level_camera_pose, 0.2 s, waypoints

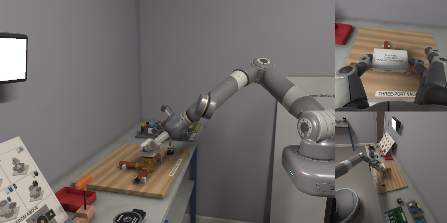R -68 374 1108, -76 60 24, 27 -5 96, 90, tips 0 -59 176, 30 96 176, 0 54 178, -30 99 175. Base. Camera 1379, 0 21 98, 100 1 0
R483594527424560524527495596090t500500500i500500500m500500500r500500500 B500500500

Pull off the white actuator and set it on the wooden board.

R483593527424560524527495596075t500532496i500498501m500448486r500496501
